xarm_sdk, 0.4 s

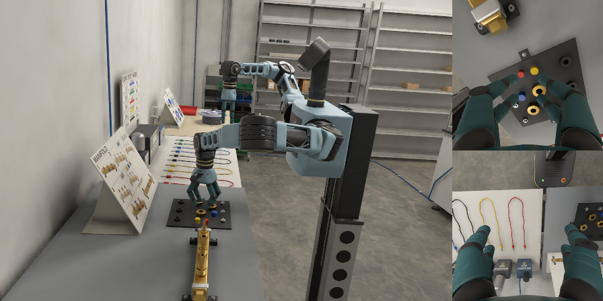R 363 -306 300, 0 0 -100, 0 100 0, 112, tips 19 -66 131, 19 66 131, -19 66 131, -19 -66 131. L 436 139 87, -2 0 -100, 92 -40 -2, 30, tips 19 23 131, 19 -23 131, -19 -23 131, -19 23 131. Base. Camera 396 1271 639, -2 -95 -30, -100 0 7
right.set_servo_cartesian([363.0, -306.3, 299.6, -180.0, -0.1, 179.9])
right.set_gripper_position(850)
right.move_thumb(18.6, -65.9, 131.2)
right.move_index(18.6, 65.7, 131.2)
right.move_middle(-18.6, 65.7, 131.2)
right.move_ring(-18.6, -65.7, 131.2)
left.set_servo_cartesian([436.0, 139.3, 87.3, -179.0, 0.1, 66.5])
left.set_gripper_position(227)
left.move_thumb(18.6, 23.0, 130.7)
left.move_index(18.6, -23.1, 131.1)
left.move_middle(-18.6, -22.8, 131.3)
left.move_ring(-18.6, 23.1, 131.1)
base.move(0.0, 0.0, 0.0)

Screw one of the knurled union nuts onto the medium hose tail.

right.set_servo_cartesian([363.1, -306.7, 299.5, -180.0, -0.1, 179.9])
left.set_servo_cartesian([445.0, 87.4, 57.2, -180.3, 0.2, 94.6])
left.move_index(18.6, -23.4, 131.0)
left.move_ring(-18.6, 22.7, 131.0)
base.move(0.0, -0.1, 0.0)
